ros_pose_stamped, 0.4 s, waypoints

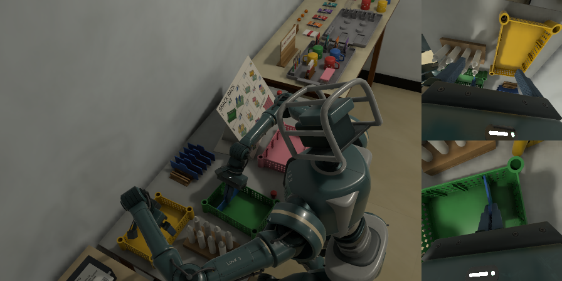R 393 25 41, 6 49 -87, 99 -11 0, 3. L 477 316 197, -3 -26 -97, 100 -8 -1, 110. Base. Camera -150 789 1291, 43 -57 -70, -85 -52 -10
right_pose: {position: {x: 0.3931, y: 0.0249, z: 0.0409}, orientation: {x: -0.721, y: -0.644, z: -0.192, w: 0.169}}
right_gripper: {position: 0.0033}
left_pose: {position: {x: 0.4773, y: 0.3163, z: 0.1973}, orientation: {x: 0.727, y: 0.674, z: -0.098, w: 0.086}}
left_gripper: {position: 0.1100}
base: {forward: 0.0000, left: 0.0000, turn_left: 0.000}

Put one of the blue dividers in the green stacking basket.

right_pose: {position: {x: 0.3929, y: 0.0248, z: 0.0391}, orientation: {x: -0.722, y: -0.644, z: -0.191, w: 0.168}}
right_gripper: {position: 0.0203}
left_pose: {position: {x: 0.4776, y: 0.3163, z: 0.1970}, orientation: {x: 0.727, y: 0.674, z: -0.098, w: 0.086}}
base: {forward: -0.0001, left: 0.0000, turn_left: 0.000}
